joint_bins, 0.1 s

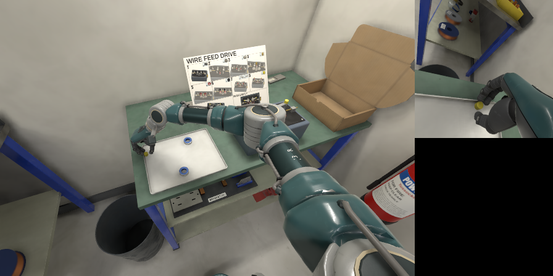R joints 75 22 -91 69 94 -45 -25, 628 45 878, -1 0 -100, 42 91 -1, 19, tips 15 31 124, 24 65 125, 6 65 126, -10 41 63, -21 39 57. Torso joints 722. Camera 129 -30 1443, 63 -24 -74, -36 -93 0

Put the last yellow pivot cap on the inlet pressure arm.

128 130 128 130 128 128 128 53 128 128 128 128 128 128 128 128 128 128 128 128 128 128 128 128
